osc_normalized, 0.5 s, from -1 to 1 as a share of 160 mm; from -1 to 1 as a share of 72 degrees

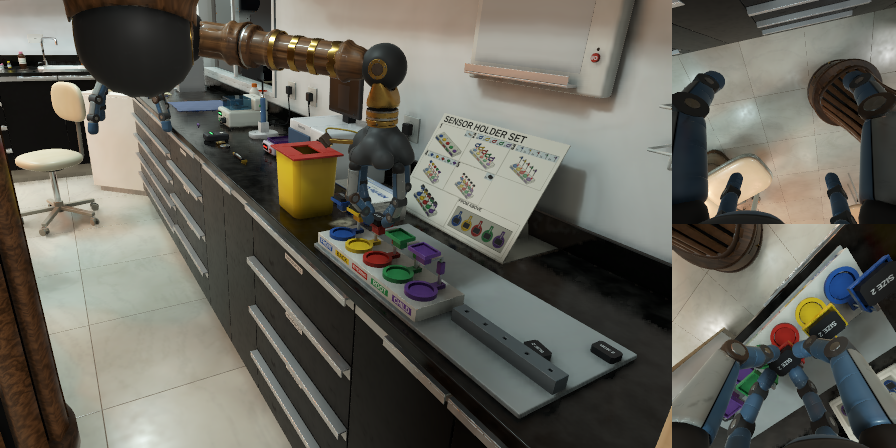R 520 -379 148, 3 -2 -100, 84 -55 4, 26, tips 0 -21 179, 29 1 179, 0 24 179, -28 0 179. L 507 267 263, 0 0 -100, 0 -100 0, 195, tips 0 110 179, 110 0 179, 0 -110 179, -110 0 179. Base. Camera -336 -696 506, 83 40 -39, 45 -89 4

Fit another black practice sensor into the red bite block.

[0.001, -0.002, -0.001, 0.000, 0.000, 0.000, 0.58, 0.000, -0.061, -0.001, 0.043, 0.000, 0.002, 0.000, 0.043, 0.003, -0.038, 0.001, 0.003, 0.001, -0.002, 0.000, 0.000, 0.000, 0.000, -1.00, 0.000, 0.000, 0.000, 0.000, 0.000, 0.000, 0.000, 0.000, 0.000, 0.000, 0.000, 0.000, 0.000, 0.000, 0.000]
